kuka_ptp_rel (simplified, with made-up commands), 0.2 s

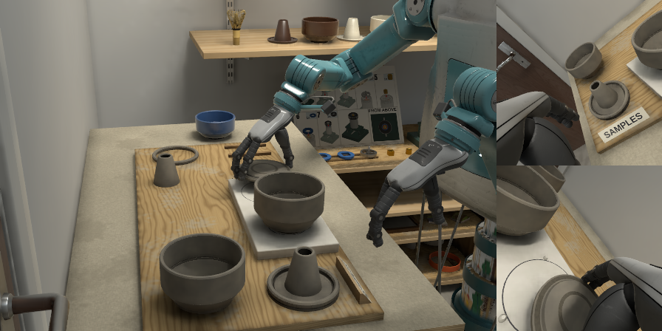R joints 13 52 -21 127 31 -72 35, 436 -275 66, 1 0 -100, 99 15 1, 96, tips 16 -14 121, 22 111 122, 4 111 123. L joints 16 -8 -15 139 -14 -115 4, 397 152 138, -5 0 -100, -100 0 5, 96, tips 15 12 123, 21 -106 124, 4 -106 125. Torso joints 304. Camera 917 758 555, -36 -85 -39, -92 39 1

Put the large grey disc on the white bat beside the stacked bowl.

R: PTP_REL {A1 4.24, A2 -4.38, A3 -4.33, A4 -0.87, A5 -1.70, A6 -2.61, A7 -1.53}
R: GRIP(95.3)
R: SET_thumb({thumb_x -1.0, thumb_y -1.5, thumb_z 0.0})
